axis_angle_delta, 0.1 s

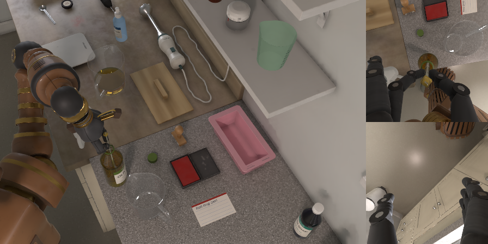R 435 -370 143, 0 0 -100, 0 100 0, 126, tips 0 -75 145, 23 74 147, 0 74 147, -23 74 147. L 229 388 246, 19 18 -96, 50 -87 -6, 5, tips 0 12 145, 23 -88 140, 0 -10 146, -23 -88 140. Camera 633 -111 1257, -18 53 -83, 94 34 1

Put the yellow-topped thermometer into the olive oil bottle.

right position: 0.0 0.0 0.0
left position: 0.1 0.1 0.0; gripper: 0.9; thumb: 0.0 0.3 0.0; index: 0.0 -0.1 0.0; middle: 0.0 -0.2 0.0; ring: 0.0 -0.1 0.0
